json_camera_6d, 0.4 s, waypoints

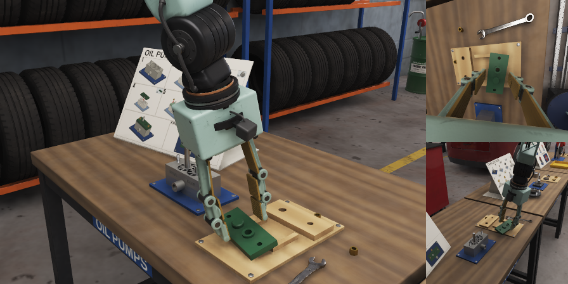R 50 137 810, 21 86 46, -85 39 -35, 70. Base. Camera 467, -1 -94 -34
{"arm": {"position": [0.050, 0.137, 0.810], "rotation": [0.478, 0.317, -0.819, -0.853, 0.390, -0.346], "gripper": 0.070}, "base": [0.000, 0.000, 0.000]}

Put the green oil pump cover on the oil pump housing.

{"arm": {"position": [0.053, 0.148, 0.817], "rotation": [0.477, 0.308, -0.823, -0.851, 0.394, -0.346], "gripper": 0.070}, "base": [0.000, 0.000, 0.000]}
